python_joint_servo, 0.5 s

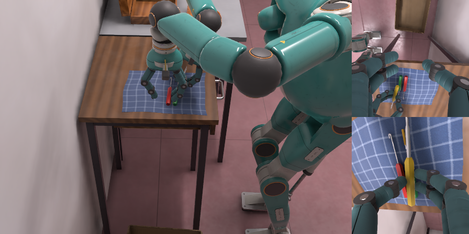R joints 84 27 -74 111 53 -98 -69, 408 14 818, 30 -6 -95, -93 21 -30, 10, tips 0 -14 145, 12 14 146, -12 13 146. L joints 96 74 -73 111 -84 86 59, 461 231 939, 0 0 -100, 100 0 0, 36, tips 0 27 146, 12 -26 146, -12 -26 146. Torso joints 444. Base. Camera 441 1136 1693, -1 -73 -68, -100 0 2
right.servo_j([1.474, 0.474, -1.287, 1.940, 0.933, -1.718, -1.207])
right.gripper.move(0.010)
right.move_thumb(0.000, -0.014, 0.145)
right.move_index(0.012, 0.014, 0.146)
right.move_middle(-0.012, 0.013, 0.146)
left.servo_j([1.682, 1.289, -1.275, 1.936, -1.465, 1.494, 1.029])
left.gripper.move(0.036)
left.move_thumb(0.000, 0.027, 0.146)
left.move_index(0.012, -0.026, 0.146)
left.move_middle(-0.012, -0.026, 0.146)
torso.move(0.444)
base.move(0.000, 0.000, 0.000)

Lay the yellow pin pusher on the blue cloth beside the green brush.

right.servo_j([1.455, 0.428, -1.377, 1.933, 0.842, -1.647, -1.283])
right.gripper.move(0.000)
right.move_thumb(0.000, -0.013, 0.145)
right.move_index(0.012, 0.013, 0.146)
right.move_middle(-0.012, 0.012, 0.146)
left.gripper.move(0.037)
